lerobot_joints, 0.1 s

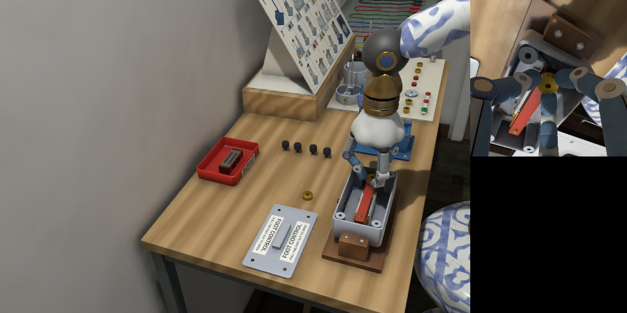R joints -12 -11 -1 131 0 60 -167, 326 53 81, 0 0 -100, -100 3 0, 17, tips 0 -17 146, 14 8 146, -14 8 146. Torso joints 415. Base. Camera 235 748 638, 39 -71 -59, -90 -42 -10
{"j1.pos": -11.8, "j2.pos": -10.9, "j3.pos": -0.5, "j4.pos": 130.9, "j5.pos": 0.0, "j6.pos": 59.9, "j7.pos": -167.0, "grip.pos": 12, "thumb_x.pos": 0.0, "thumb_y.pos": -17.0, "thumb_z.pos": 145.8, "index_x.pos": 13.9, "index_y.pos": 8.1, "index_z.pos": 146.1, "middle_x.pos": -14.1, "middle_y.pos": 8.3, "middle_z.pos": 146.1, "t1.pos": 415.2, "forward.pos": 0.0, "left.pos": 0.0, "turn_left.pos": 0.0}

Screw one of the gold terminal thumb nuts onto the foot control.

{"j1.pos": -11.0, "j2.pos": -10.7, "j3.pos": 0.4, "j4.pos": 130.8, "j5.pos": 0.1, "j6.pos": 59.8, "j7.pos": -159.6, "grip.pos": 1, "thumb_x.pos": 0.0, "thumb_y.pos": -9.0, "thumb_z.pos": 142.8, "index_x.pos": 2.0, "index_y.pos": 3.0, "index_z.pos": 140.1, "middle_x.pos": -2.2, "middle_y.pos": 3.2, "middle_z.pos": 140.1, "t1.pos": 415.1, "forward.pos": 0.0, "left.pos": 0.1, "turn_left.pos": 0.0}
